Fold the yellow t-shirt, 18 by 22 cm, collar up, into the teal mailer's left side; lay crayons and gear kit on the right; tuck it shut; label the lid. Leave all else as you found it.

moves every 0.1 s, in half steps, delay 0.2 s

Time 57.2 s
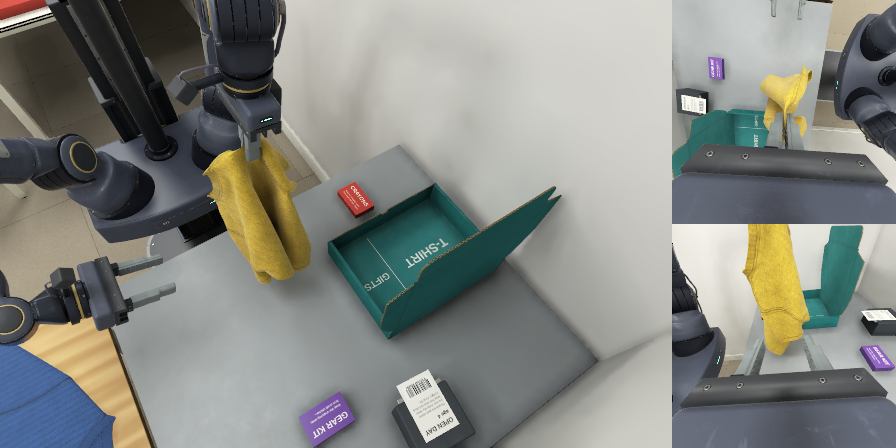C560 R421678327580534550553500415055e326621347 L463631356488599492447500585004e446607427

hold
hold
hold
hold
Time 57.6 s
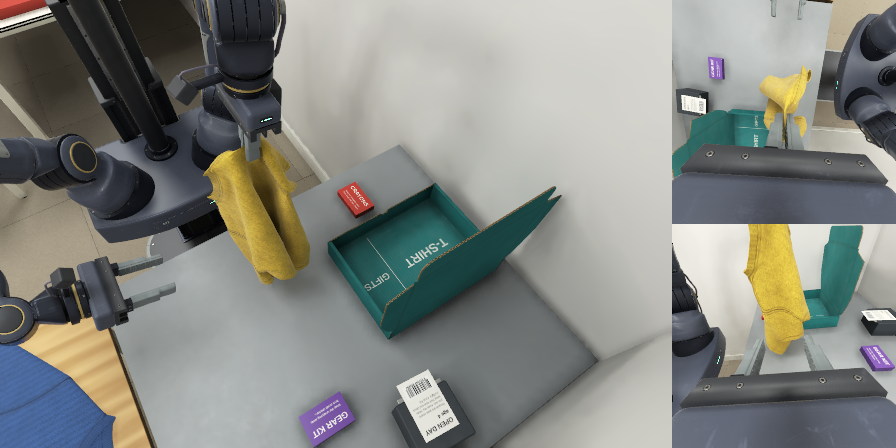C560 R421678327580534550553500415055e326621347 L463631356488599492447500585004e446607427

hold
hold
hold
hold
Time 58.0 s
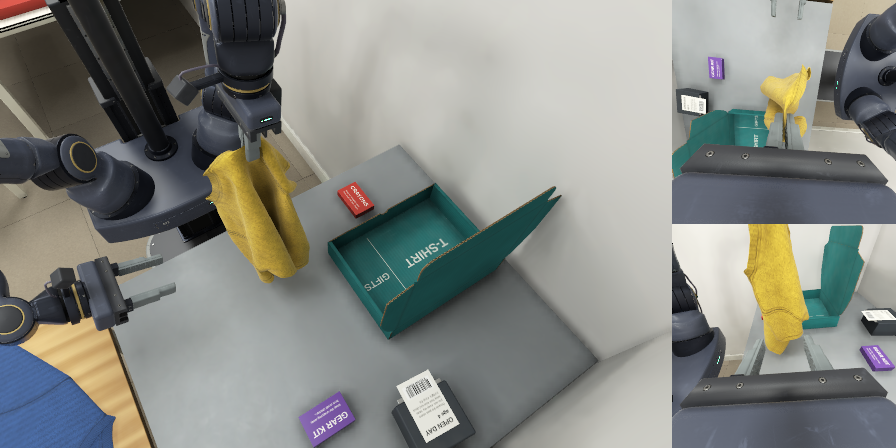C560 R421678327580534550553500415055e326621347 L463631356488599492447500585004e446607427

hold
hold
hold
hold
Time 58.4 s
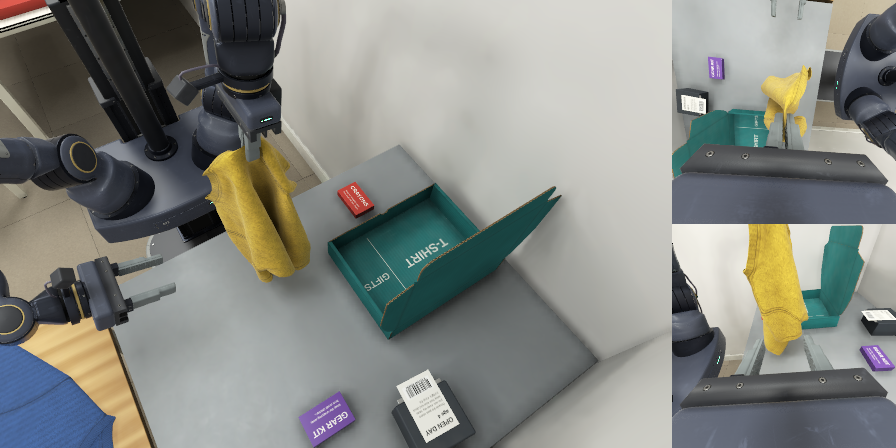C560 R421678327580534550553500415055e326621347 L463631356488599492447500585004e446607427

hold
hold
hold
hold
hold
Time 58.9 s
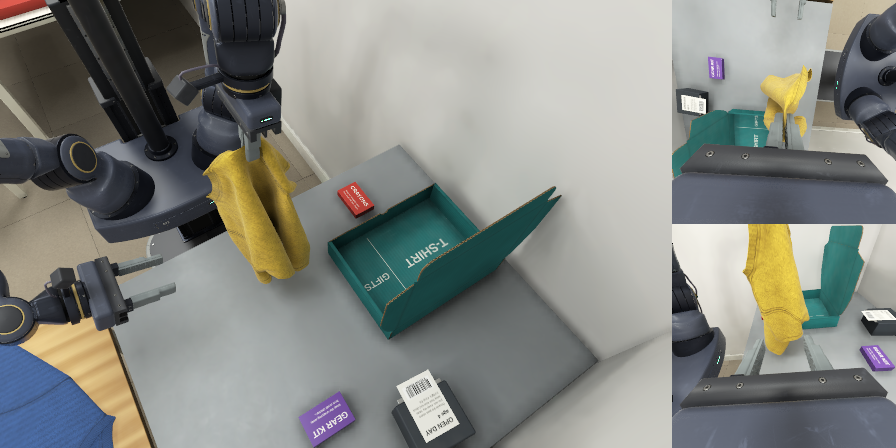C560 R421678327580534550553500415055e326621347 L463631356488599492447500585004e446607427

hold
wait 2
R503500517500512498500
R507502532501524496500
R505504538501530494500
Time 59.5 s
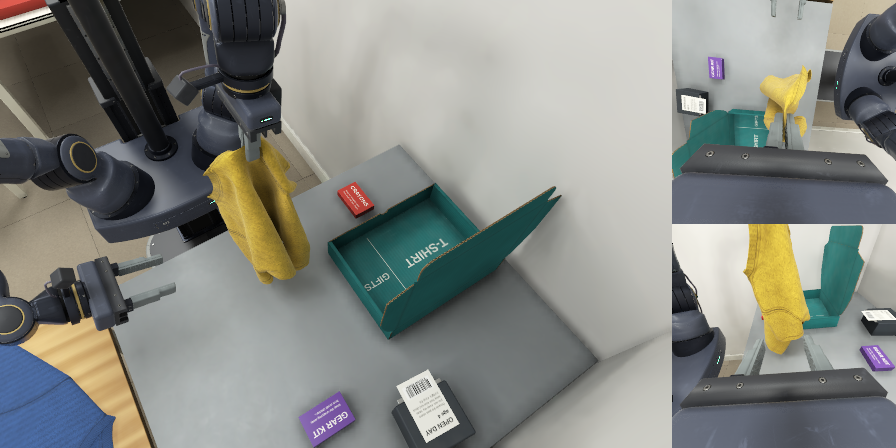C560 R421678327580534549552500415055e326621347 L463631356488599492447500585004e446607427

R504504533501530494497
R504504533501530494500
R506504534501530494500
R504504533501528494500
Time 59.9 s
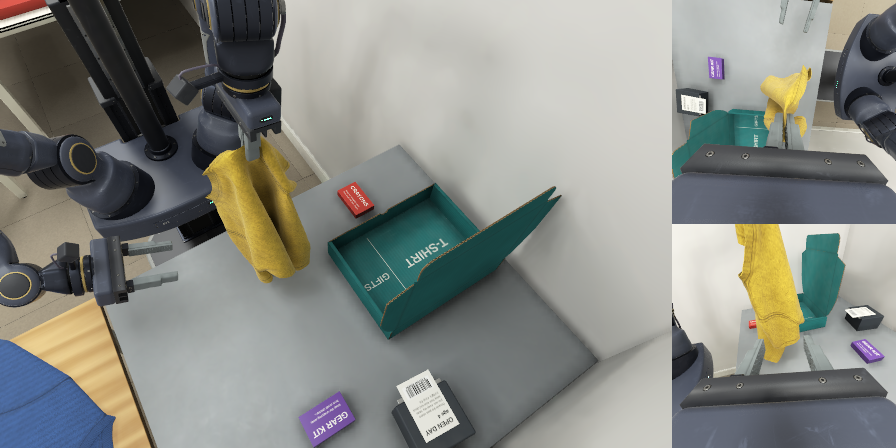C560 R423679334590530531533499405055e322616357 L463631356488599492447500585004e446607427

R503504531501526496500
R500504520500518498500e486496520
R501500508e480508496
Re478514486
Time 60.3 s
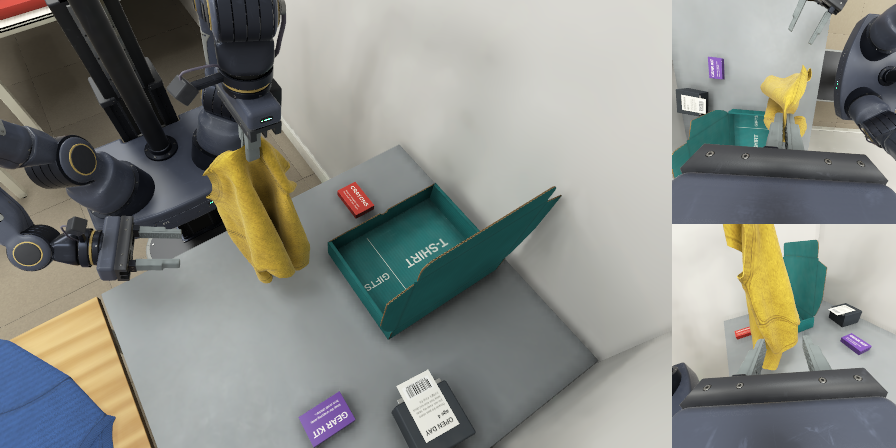C560 R424680341596526512513499401052e321611366 L463631356488599492447500585004e446607427

R500498502e476516486
Re473518483
Re471522481
Re465526478
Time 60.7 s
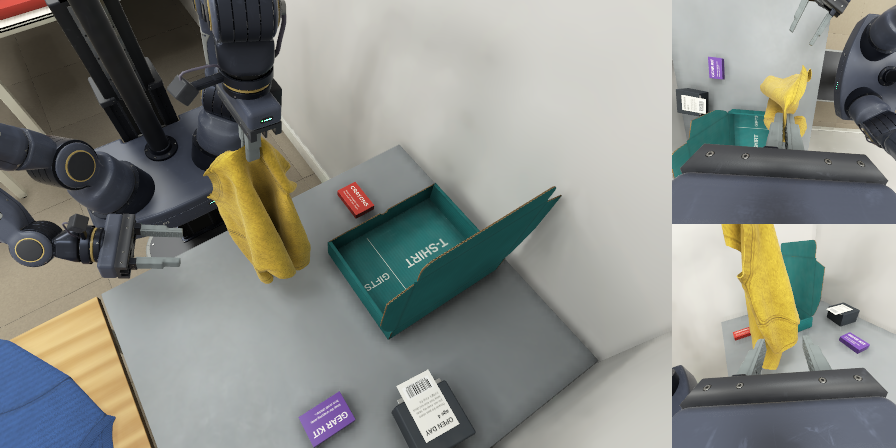C560 R424681341596526511511499401052e316614365 L463631356488599492447500585004e446607427

Re464532475
Re462536473
Re461540471
Re463542471
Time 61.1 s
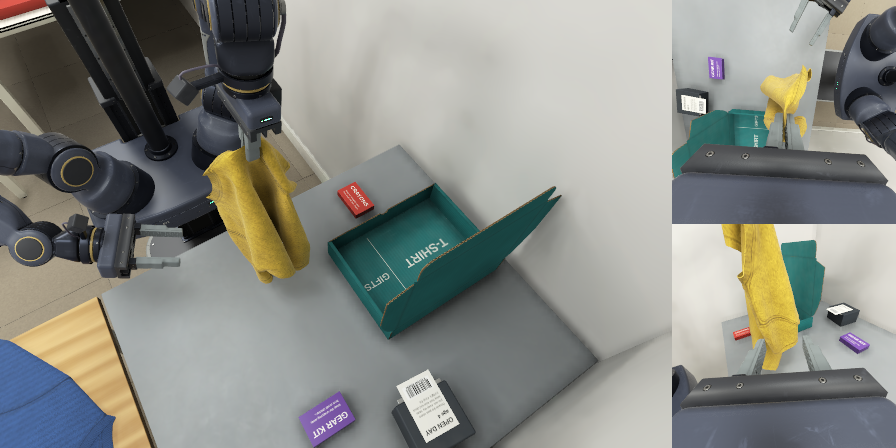C560 R424680341596526511512499401052e309619360 L463631356488599492447500585004e446607427

Re464544471
Re468544474
Re474542475
Re478538478
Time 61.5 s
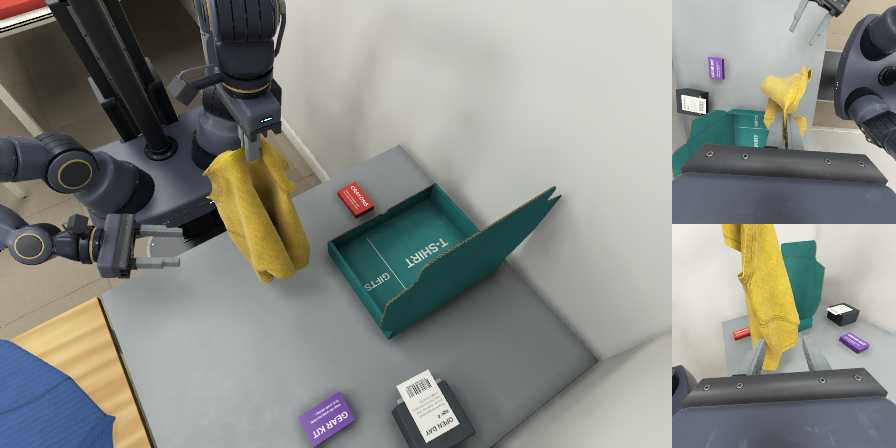C560 R424680341596526511512499401052e301628354 L463631356488599492447500585004e446607427

R502500511500506500500e474548477
R504502523503518496500
R509502532501528494500
R518504536499530496500
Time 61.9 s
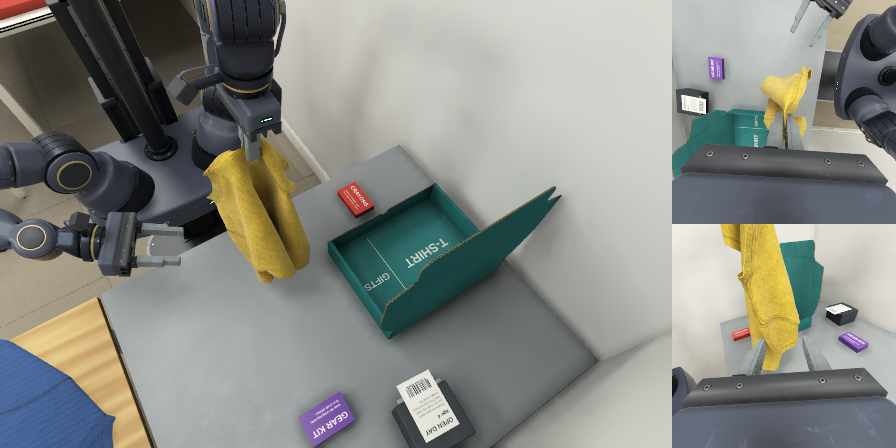C560 R424681342596526507508500400052e295638349 L463631356488599492447500585004e446607427

R526506535498530498500
R531508534498530498500e596592397
R529506534499530496500e627550413
R529504534499532496500e657508428
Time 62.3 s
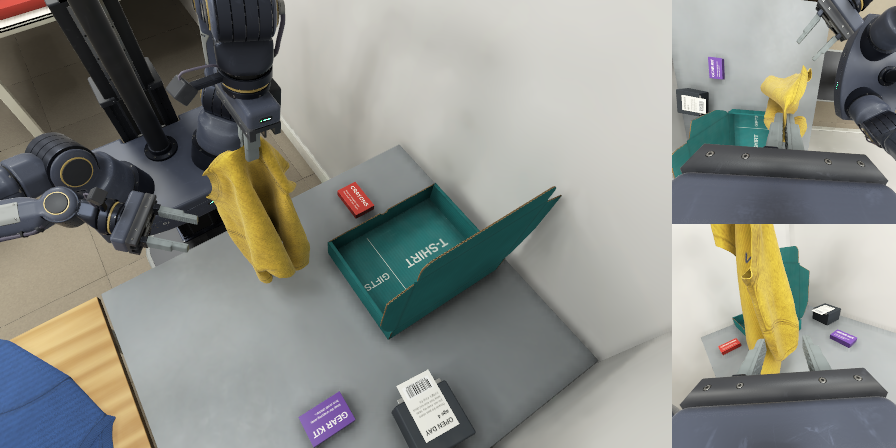C560 R428682350597522486486500401052e297663332 L463631356488599492447500585004e446607427

R529504534499532496500e679474451
R529504534499532496500e696460474
R526502525498526498500e660468492
R521502506
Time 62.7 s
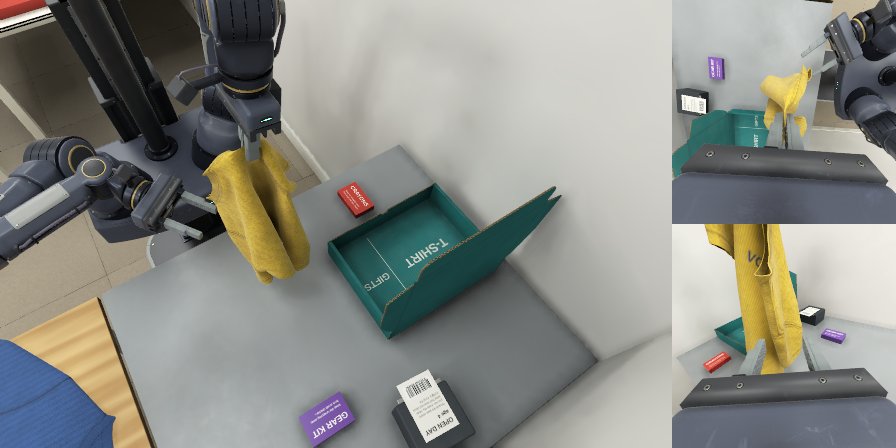C560 R435683357592518465464500407052e328668316 L463631356488599492447500585004e446607427

R520504491
R521504487
R524504490
R524504490
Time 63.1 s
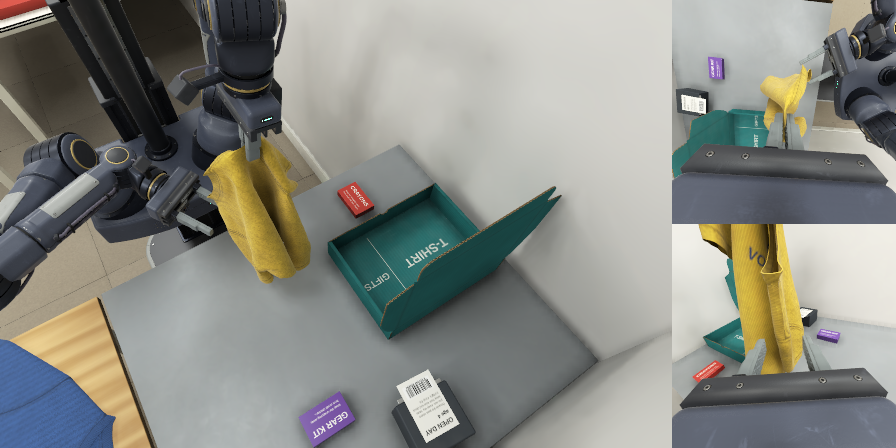C560 R440684358589518457457500410052e350664316 L463631356488599492447500585004e446607427

R522504490
R522502490
R522502492e509514497
R522504492
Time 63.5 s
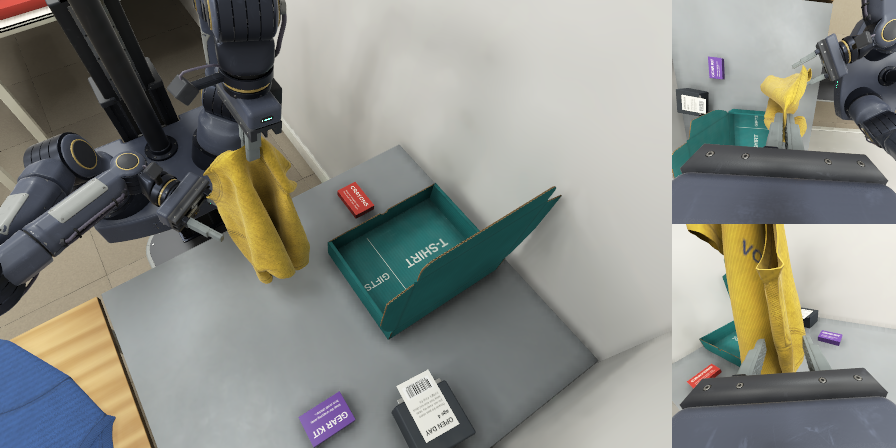C560 R445685355589518457457500410052e351665315 L463631356488599492447500585004e446607427

R517504495
R509500497
hold
R498498502
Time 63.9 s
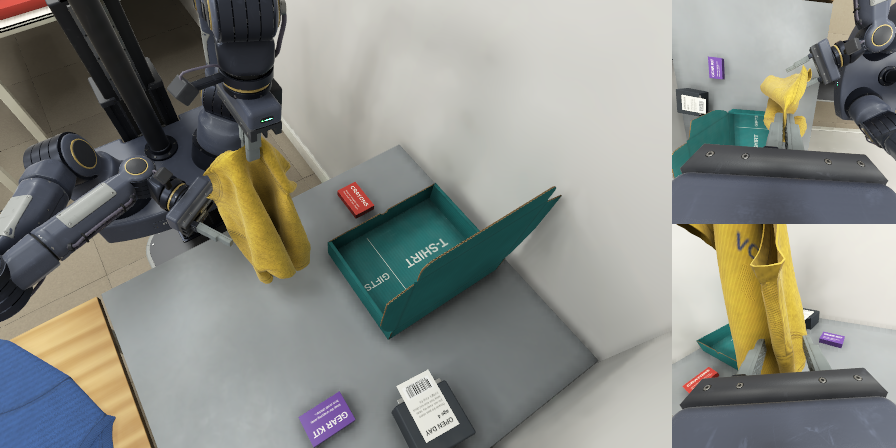C560 R449686353589518457457500410052e353667315 L463631356488599492447500585004e446606428

hold
hold
hold
hold
hold
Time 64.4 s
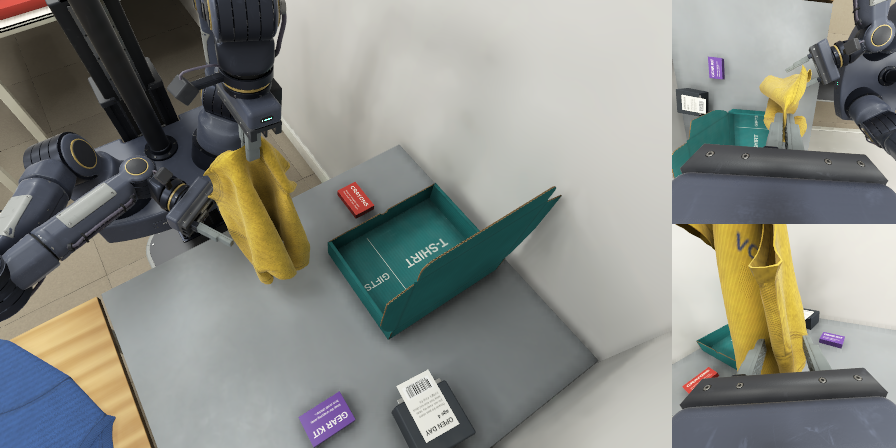C560 R449686353589518457457500410052e353667315 L463631356488599492447500585004e446606428

hold
R500498502498500500460
R500498502498500500460
R500500502500500500460
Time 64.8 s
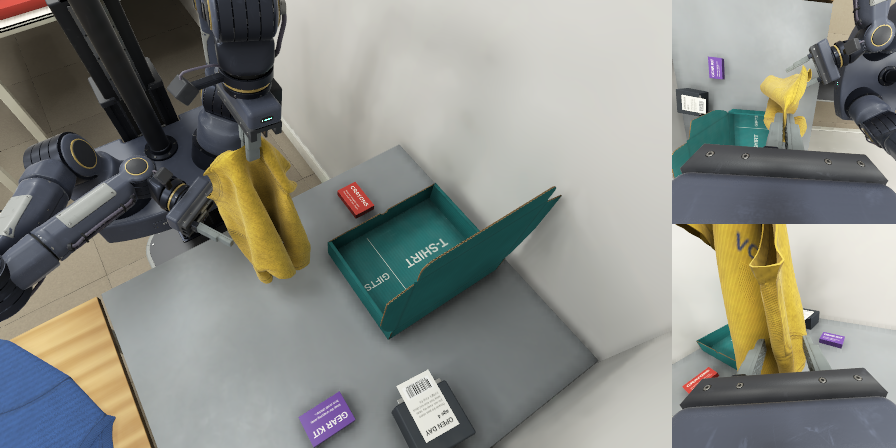C560 R449686353589518457457500410052e353667315 L463631356488599492447500585004e446606428

R498500502500500500460
R498498502500500500466
hold
hold
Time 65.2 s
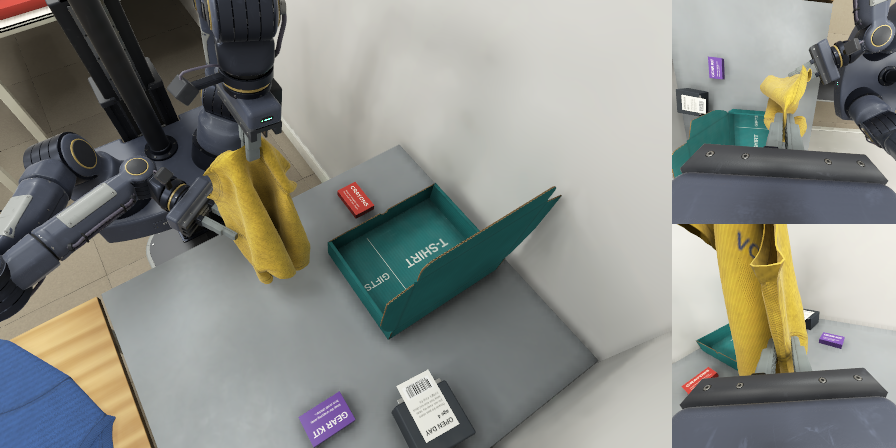C560 R449686353589517457457500410013e353667315 L463631356488599492447500585004e446607428

hold
hold
hold
hold
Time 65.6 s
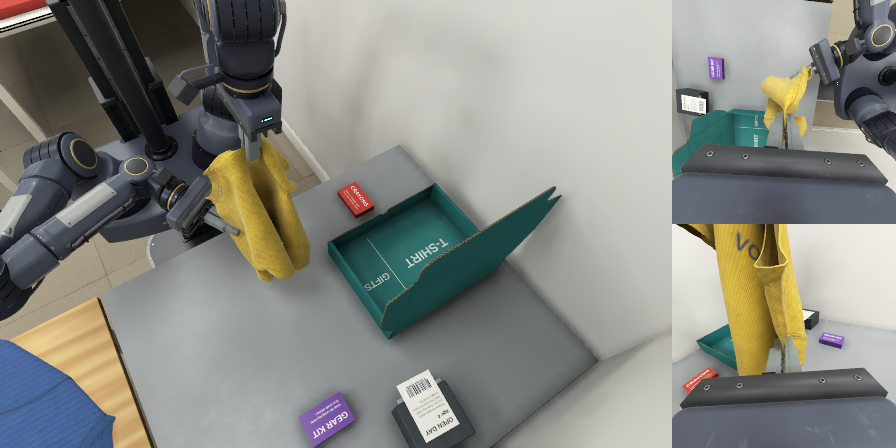C560 R449686353589518457457500410003e353667315 L463631356488599492447500585004e446607428

hold
R498498502
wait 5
R492494490499492504500 L502500500498500500500
R483492479500482510500 L504502499494500499500
R476490473500476512500e376484512 L503504496492500497500
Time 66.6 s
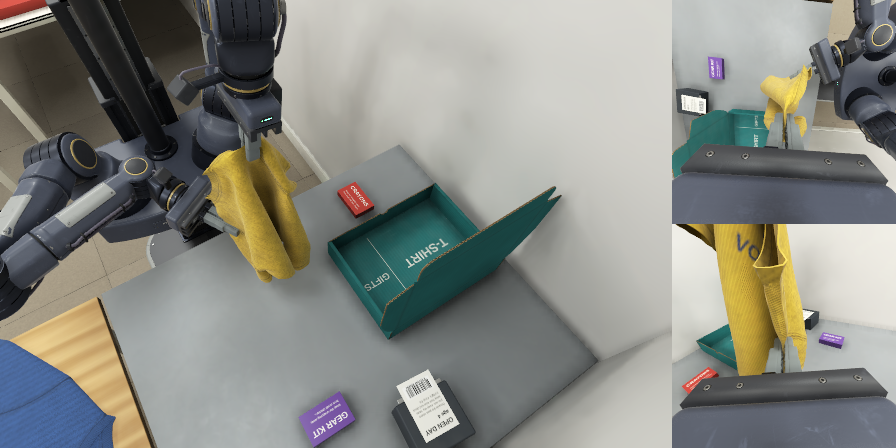C560 R449686353589518458457500409003e352667315 L463631356488599492447500585004e446607428

R478490476498476512500e385480520 L503504496494500497500
R478492476498476514500e395468532 L505506495494500497500
R480492478500478514500 L507504497494500497500
R478490478500478512500 L504504499492500499500
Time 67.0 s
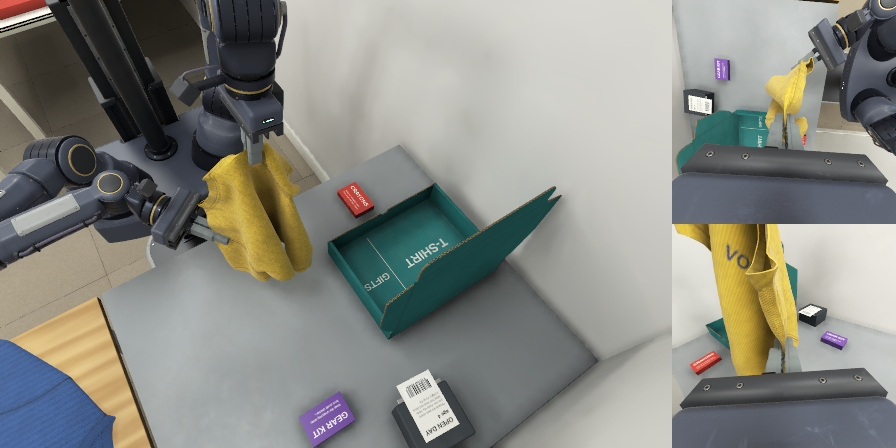C560 R445684347593526473473495404003e329663317 L464632355490599488447505585004e447606430

R478490478500476512500 L505504497492500499500
R481492480500478510500 L505504497494500499500
R486494485500480510500 L504502499494502497500
R487496483498482510500 L504502499
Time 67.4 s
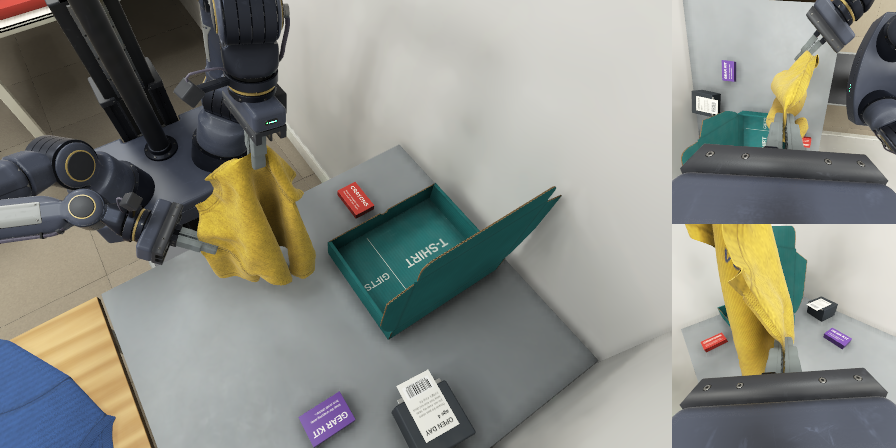C560 R440682341593535488490493401003e312649329 L465634354491598483447509584004e447606432

R485488481499482508500e551368623 L504502499494500499500
R481484480499482508500e549414592 L505504497494500499500
R480480478493484515500 L507506495492500497500
R481472470488486522500 L510506490492500497500
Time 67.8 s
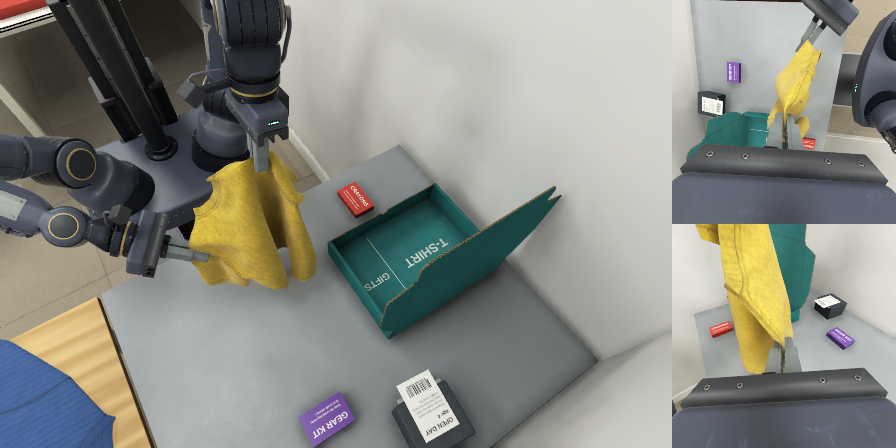C560 R437681337591541500504492400003e316621352 L466635353492598480447513584004e447605434

R482468466485486528500 L510506488490500498500
R482470464485486528500 L510508488490500498500
R482470464483488527500 L510508488491502496500
R482468464483488527500 L512508488491502496500
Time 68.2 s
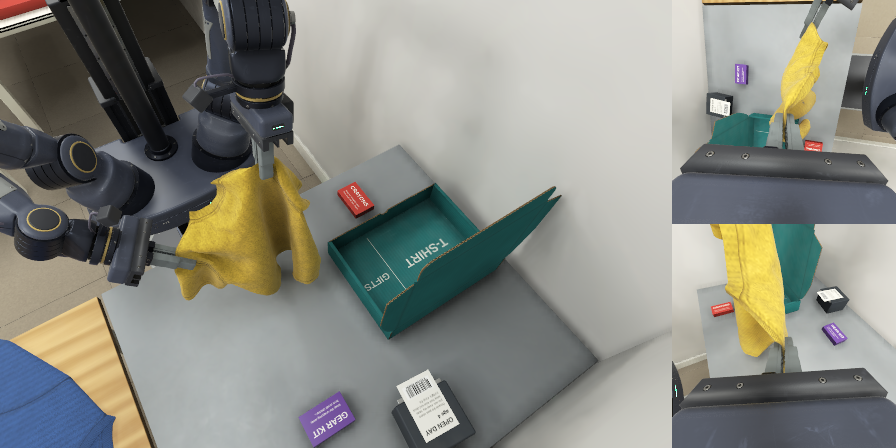C560 R433675330583556505516485403003e323612365 L468637350494596474448519583004e448605435

R482468464483488527500 L512508488490500498500
R482468462483488527500 L510506488488500498500
R484468465483488525500 L510506490491500496500
R482466464483488525500 L510506490491500496500
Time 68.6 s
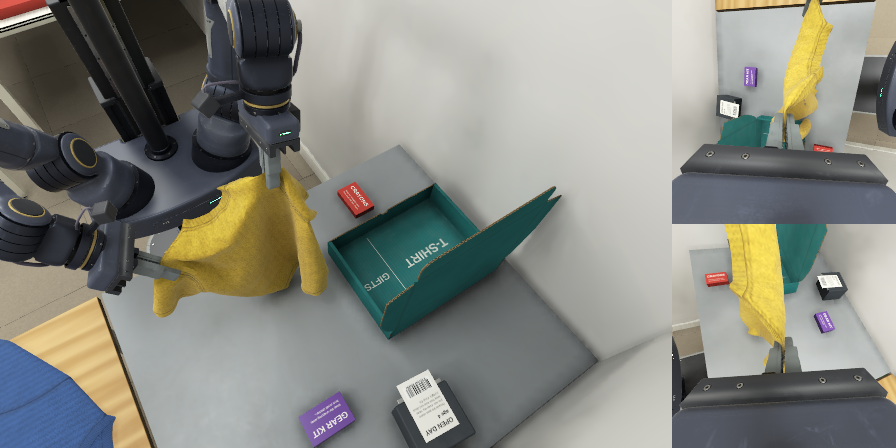C560 R429668322569572504529478407003e326611365 L471639347495594467448526582004e449605437

R487466469482492523500 L510508488491500496500
R494466475480498521500 L510508488492502499500
R498468479480502519500 L510508488494502499500
R498468479479502517500 L511508486492500497500
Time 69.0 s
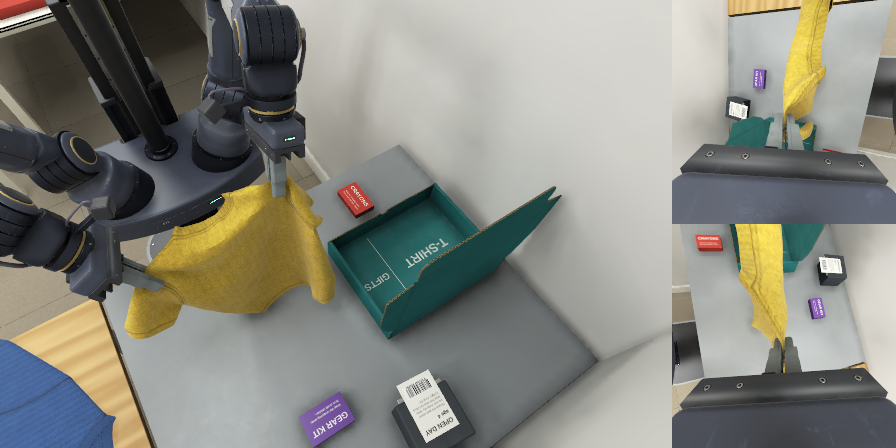C560 R426661314554584498540472413003e330611361 L474640344498592461449532580004e449605439

R496468479479502517500 L510508488492500497500
R496466479480502519500 L510506490492500497500
R498466479480502519500 L510506488494500499500
R498466479478500518500 L511508486494502499500
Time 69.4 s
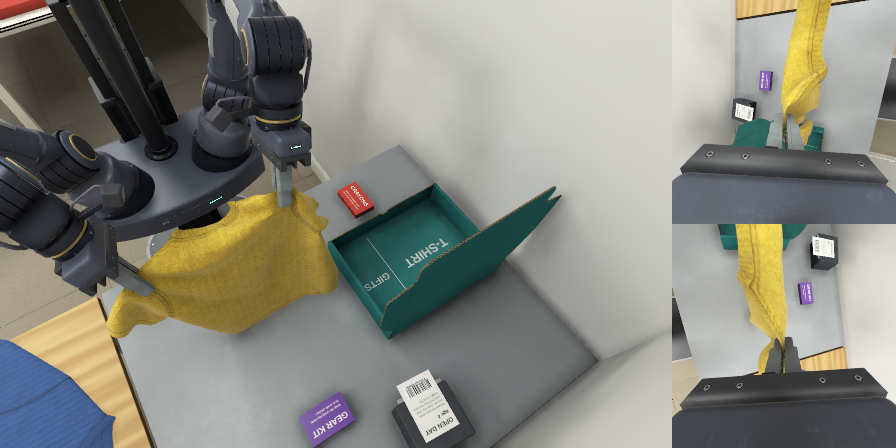C560 R425654309543589484543465417003e334611360 L476643341499590457450537579004e450605438

R498466479479500517500 L508508487492502497500
R498468479481502517500 L508506489492500497500
R496478487488502512500 L505502495
R498492498 L502500498
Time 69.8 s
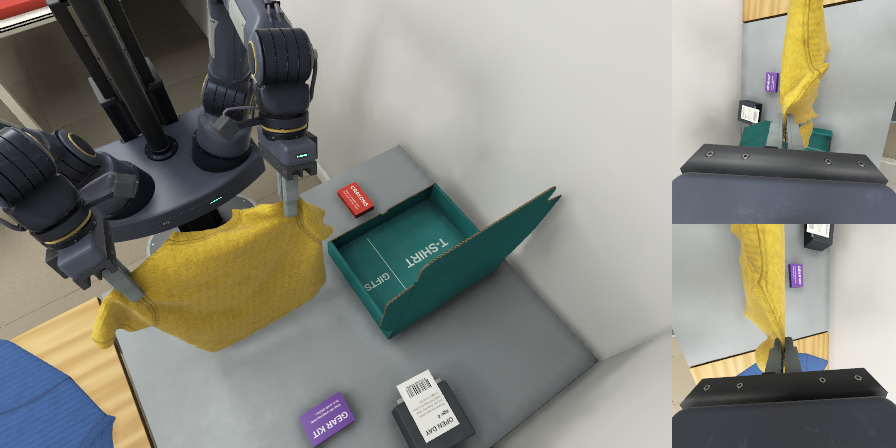C560 R425647304530591470547459422003e340611359 L478645337500588453452541577004e451605437

hold
hold
hold
hold
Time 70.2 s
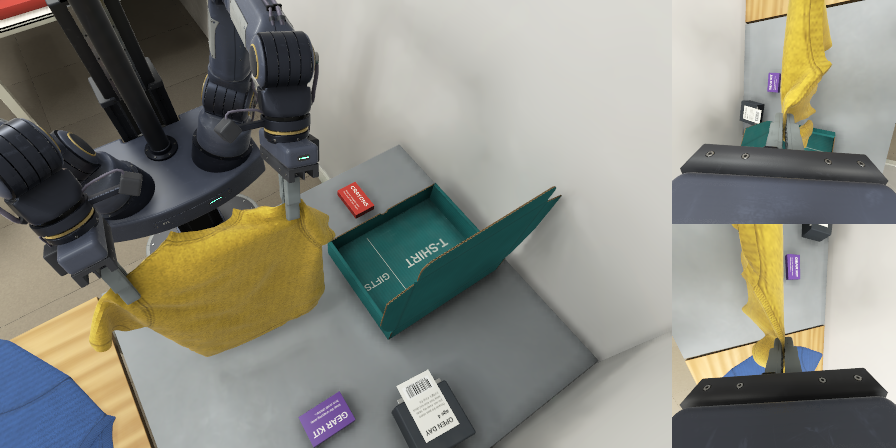C560 R425645303526591467548458423003e342611358 L479645336500588452452542577004e451605437

hold
hold
hold
hold
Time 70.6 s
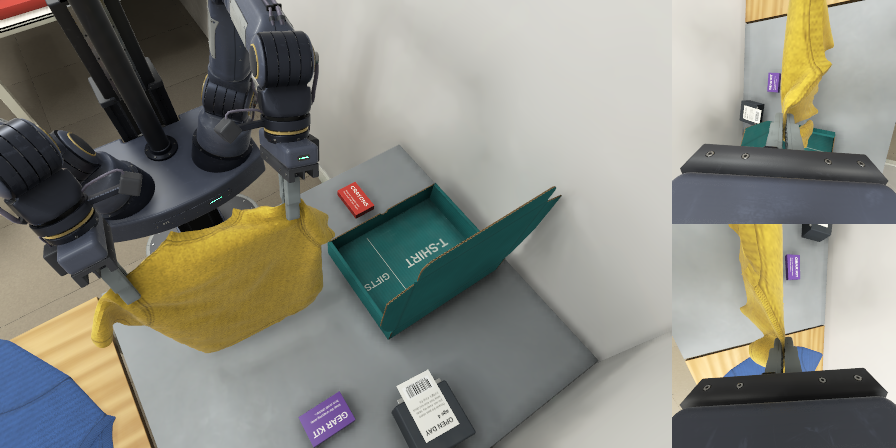C560 R425645303527591467548458423003e342611358 L479645336500588452452542577004e451605437

hold
hold
hold
hold
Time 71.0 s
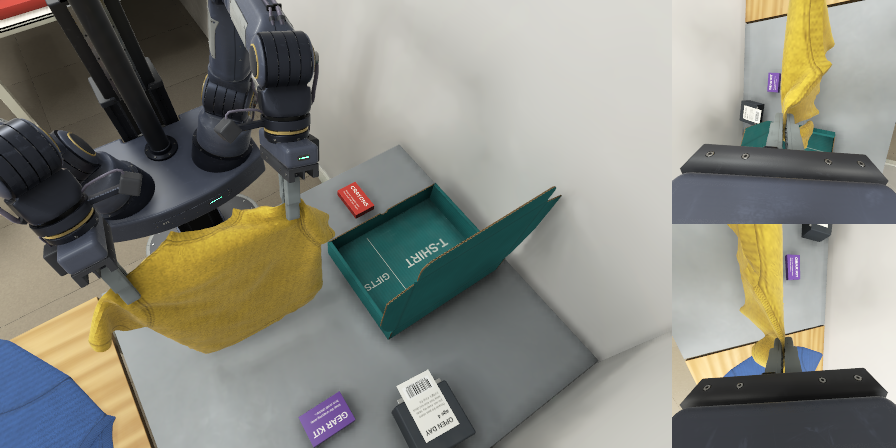C560 R425645303527591467548458423003e342611358 L479645336500588452452542577004e451605437

hold
hold
hold
hold
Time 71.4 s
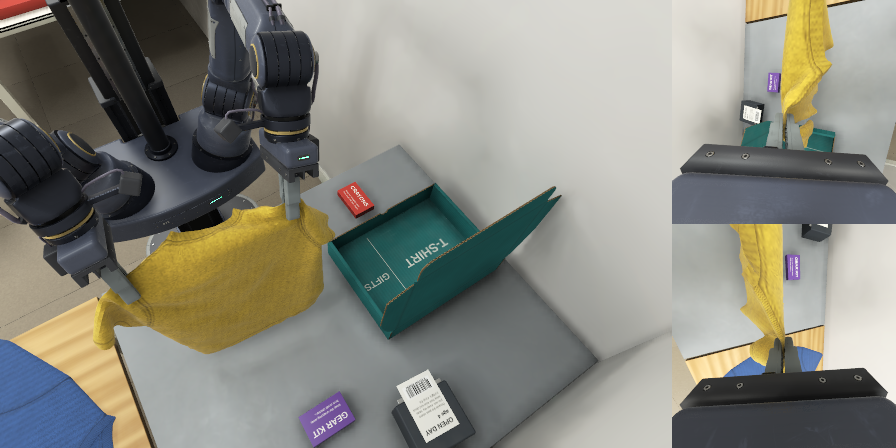C560 R425645303527591467548458423003e342611358 L479645336500588452452542577004e451605437

hold
hold
hold
hold
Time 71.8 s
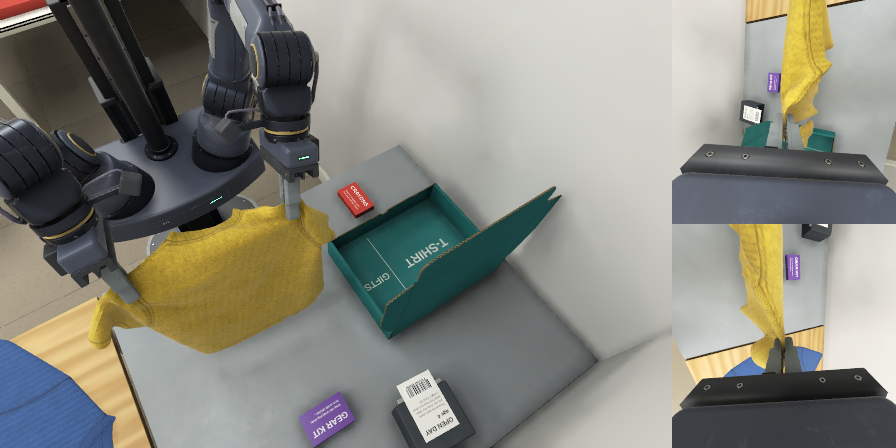C560 R425645303527591467548458423003e342611358 L479645336500588452452542577004e451605437

hold
hold
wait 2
R511500482494500497500 L511504482496500497500
R523502459491500494500 L525510462493500493500
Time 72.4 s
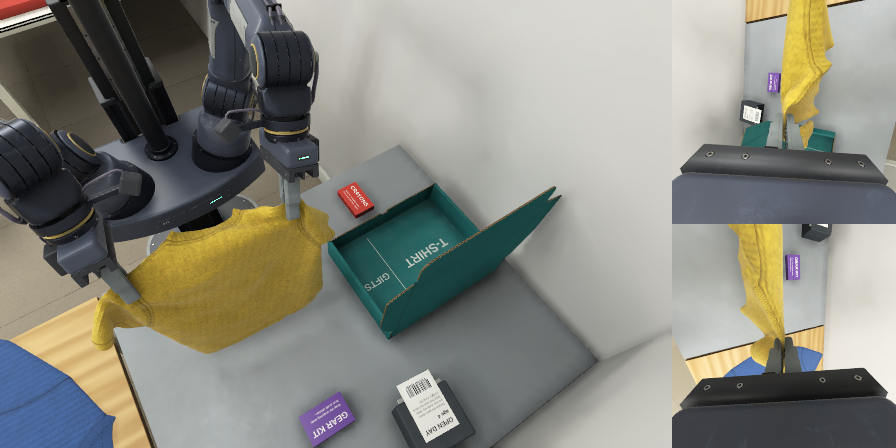C560 R425645303527591467548458423003e342611358 L479645336500588452452542577004e451605437

R529506450491500494500 L531516451491500492500
R527506450491500494500 L531514453491498492500
R527502454491500494500 L528512456491498492500
R526502456491500494500 L528510456491498492500
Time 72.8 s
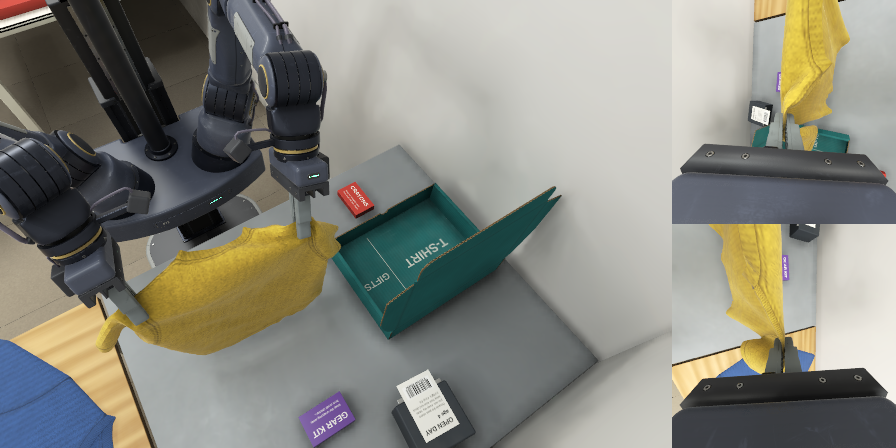C560 R430646294530588463547452426003e346613355 L484648328503585448453547575004e451607431

R528502454489500494500 L530512455491498492500e502516456
R528504454489500494500 L530512455491500492500e501516458
R523506461491500494500 L525510462491500492500
R518510469491500494500 L521510471491498492500
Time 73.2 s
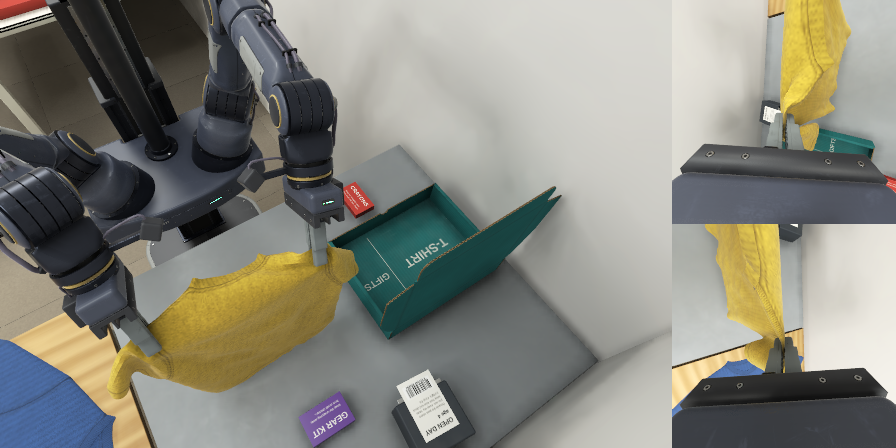C560 R436647284533584457545446429003e352616350 L491651318508582443455554571004e452610423

R515510472491500494500 L517512475491500494500
R517512473491500494500 L517512475491500494500
R517510473493500495500 L519512473491500494500
R517510473493500495500 L517510473493500495500
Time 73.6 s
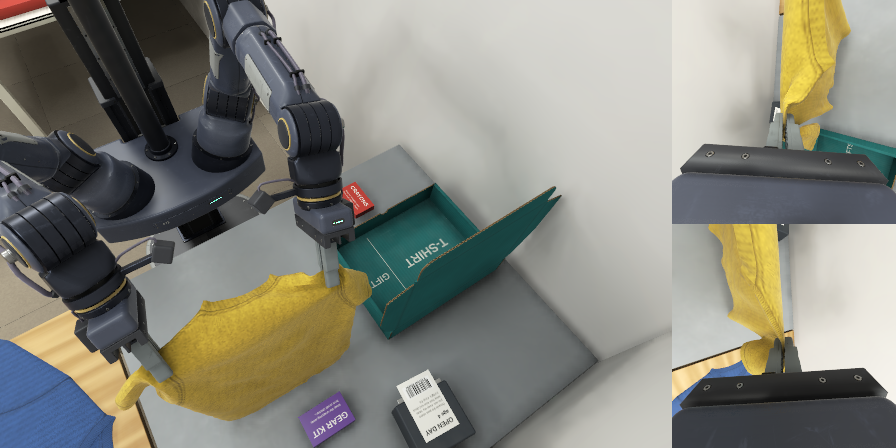C560 R441650276537580452543440433003e355618347 L495653311512578438458560568004e453612418

R517512475491500494500 L517510473493500495500
R514512478491500496500 L514512476493500495500
R501512496 L502512498
R489514518500500500500 L489516518
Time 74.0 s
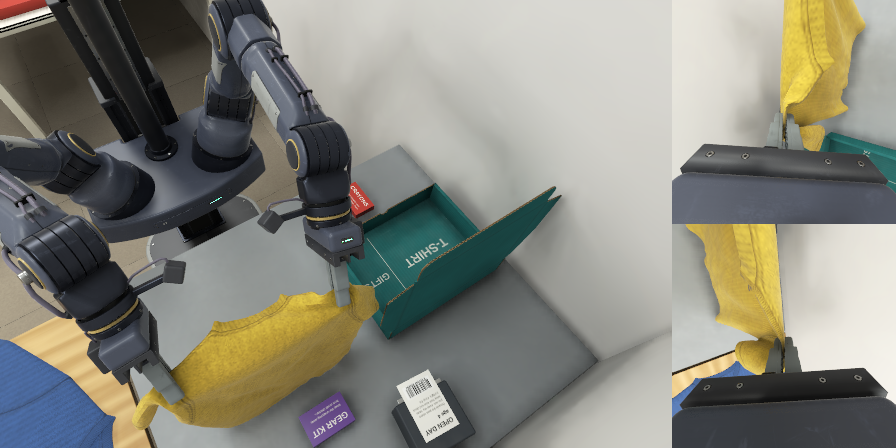C560 R445653270540575447540434436003e357621345 L499656304515574434460566564004e455614414

R481514529502500500500 L483514529502500502500
R481516529504500501500 L483516529
R483518527 L483516527
R483518527502500502500 L483518529504500501500
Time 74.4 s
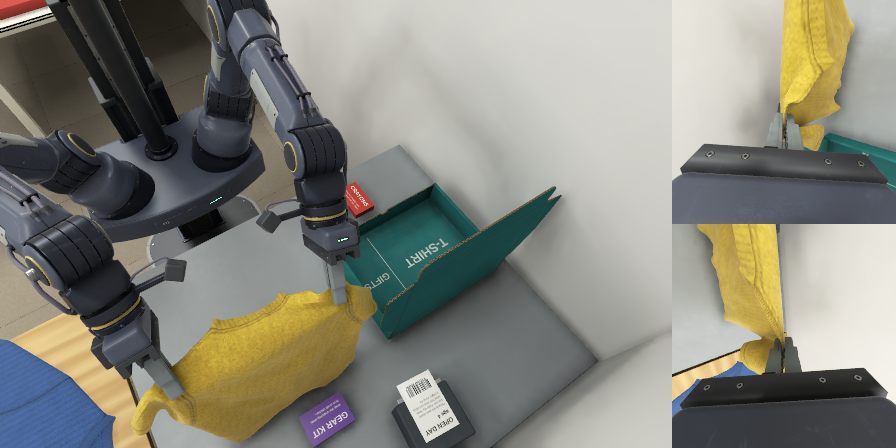C560 R443656273540575447540434437003e354619346 L497660307515573434460566564004e455613416

R480524533504500503500 L480522533
R477530539504500503500 L477528537504500503500
R475532540504500503500 L477532539504498503500
R475532540504500503500 L477532539506500503500
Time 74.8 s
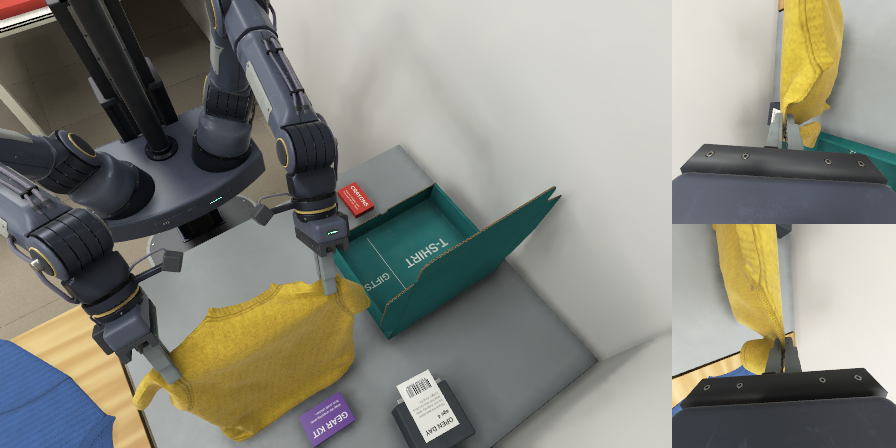C560 R439662279539577449541436435003e350617349 L493665313514575435459564565004e454610422

R475534538506500503500 L477532539
R475534538 L477532539504500503500
R475534540504500503500 L477532539504500503500
R475534540504500503500 L477532539504500503500
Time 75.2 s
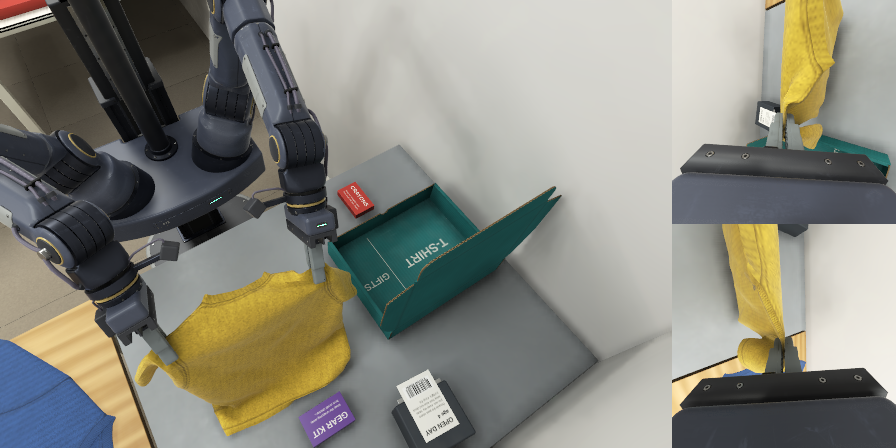C560 R434669287537579451542439433003e344614354 L489672321513577437458561567004e453608428

R475534540504500503500 L477534539506500503500
R475538540504500503500 L477536539
R475538540504500503500 L477536539504500501500e489494516
R475540540504500503500 L477536539
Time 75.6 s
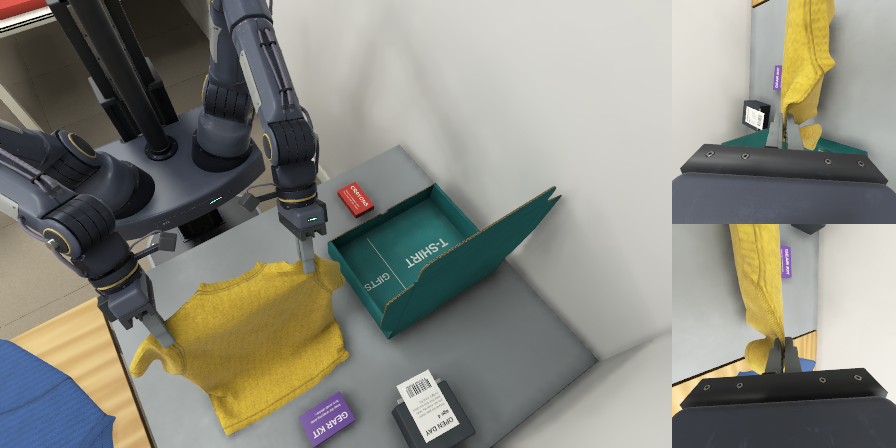C560 R428677296536581453543441432003e340612358 L483680329511579440457558569004e452606434

R475540540504500503500 L475538538504500501500
R475540540504500503500 L477538539504500503500
R475538540504500503500 L477536539504500503500
R475538540 L477538539
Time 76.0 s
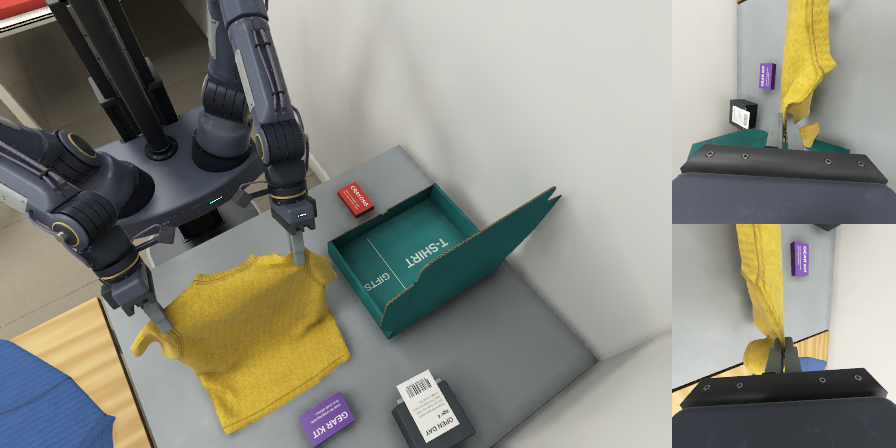C560 R423686304534583455544444430003e337610361 L478688337510581442456556570004e451605438

R475538540504500503500 L477536539504500501500
R475540540 L477536539504500503500
R475540538504500503500 L477538537504500503500
R477540539504500503500 L477540537
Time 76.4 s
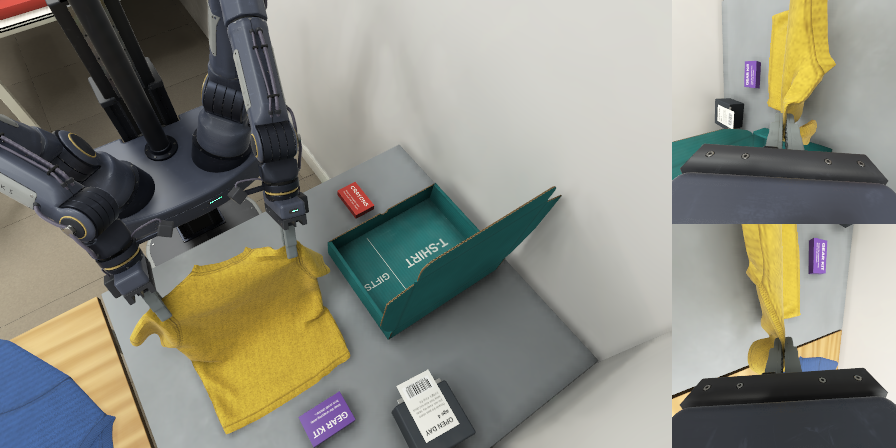C560 R418695313533584458545446429003e334609364 L473697345509582444455554571004e451605441

R477540539504500503500 L477540537504500501500
R475540538 L477538537504500503500
R475542538504500503500 L477538539504500503500
R477540539 L479536537504500503500
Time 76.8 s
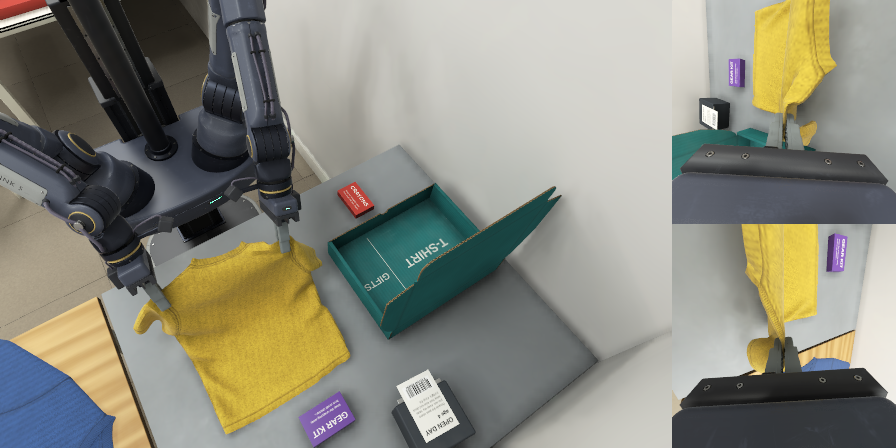C560 R413704321532586459546449428003e334609366 L469706353508584446455552573004e451605442

R475540538504500503500 L478538535
R475542538504500503500 L477540537504498501500
R475542538504500503500 L477538537504500501500
R477540537504500503500 L477538537504500503500
